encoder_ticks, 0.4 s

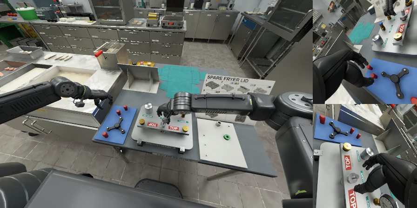R joints 87 27 -101 115 57 -59 53, 437 29 967, -7 -7 -99, 70 71 -10, 54, tips 13 6 105, 20 72 106, 6 72 105, -9 34 55, -18 33 50. L joints 111 90 -120 117 93 -46 -11, 441 349 1004, -1 0 -100, -82 57 1, 35, tips 13 -15 104, 20 -63 106, 5 -63 105, -8 -34 55, -18 -33 50. Torso joints 771. Base. Camera 130 15 1438, 64 12 -76, 18 -98 0
3034,2350,899,3354,2700,1379,2647,54,13,6,105,20,72,106,6,72,105,-9,34,55,-18,33,50,3309,3076,684,3376,3103,1527,1922,35,13,-15,104,20,-63,106,5,-63,105,-8,-34,55,-18,-33,50,771,0,0,2048

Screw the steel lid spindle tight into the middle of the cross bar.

2950,2388,869,3373,2537,1465,2652,54,13,6,105,20,72,105,5,72,105,-9,34,55,-18,33,50,3308,3076,684,3376,3102,1528,1922,35,13,-15,104,20,-63,106,5,-63,105,-8,-34,56,-18,-33,50,771,0,0,2048
